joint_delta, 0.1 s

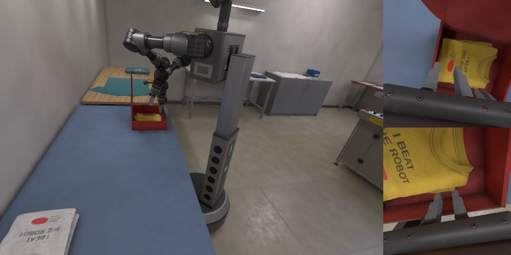R joints 69 -8 -117 66 -58 -11 118, 462 20 72, 2 2 -100, 75 -66 0, 21. L joints 89 11 -128 122 -74 -27 68, 407 197 202, 21 22 -95, 72 -70 0, 28. Torso joints 938. Base. Camera -465 1172 714, 42 -78 -46, -84 -52 12

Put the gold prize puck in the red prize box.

R543506511566465511483538 L501500500501500501501500
